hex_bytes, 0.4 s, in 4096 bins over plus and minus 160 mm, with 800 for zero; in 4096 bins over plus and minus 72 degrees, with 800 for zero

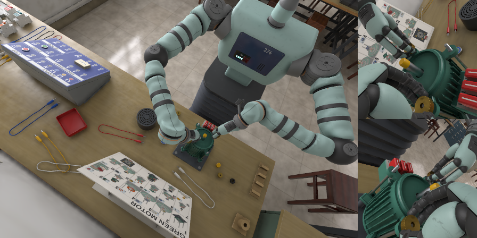R 146 685 241, 1 100 0, 98 -1 21, 17, tips 14 25 104, 20 55 105, 5 54 105. L 280 685 274, 1 100 1, 89 -2 46, 17, tips 12 -25 104, 21 -54 105, 6 -55 105. Base. Camera 1659, 13 89 44, 99 -15 0

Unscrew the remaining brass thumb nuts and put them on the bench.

7FF7FD7E37FC7F94DCF778008008008008008008008008008048007DA80C8064E0F888127F0803800800800800800800800800800
